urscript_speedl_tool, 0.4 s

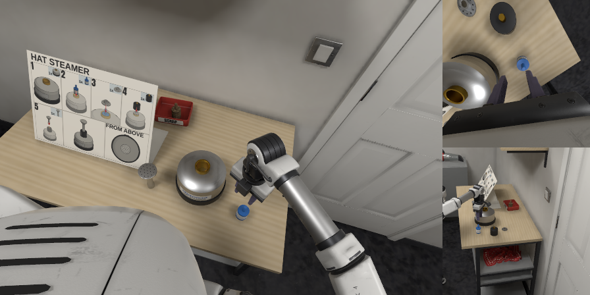R 146 623 290, 1 100 1, 73 0 -69, 40. Base. Camera 1548, 10 81 58, 99 -12 0

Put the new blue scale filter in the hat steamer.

speedl(in_tool([-0.019, 0.038, 0.048, 0.00, 0.00, 0.00]), a=5)
rq_move(161)
set_base([0.000, 0.000, 0.000])
